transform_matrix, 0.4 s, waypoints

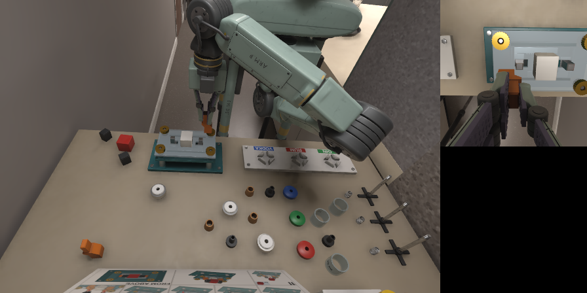R 383 -232 182, 0 0 -100, 0 -100 0, 10. Base. Camera 862 -238 571, -68 8 -73, 2 100 9
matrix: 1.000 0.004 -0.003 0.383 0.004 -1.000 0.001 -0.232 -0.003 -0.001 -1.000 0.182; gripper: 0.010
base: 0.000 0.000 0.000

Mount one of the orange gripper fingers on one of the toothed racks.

matrix: 1.000 0.003 -0.004 0.389 0.003 -1.000 0.002 -0.250 -0.004 -0.002 -1.000 0.161; gripper: 0.007
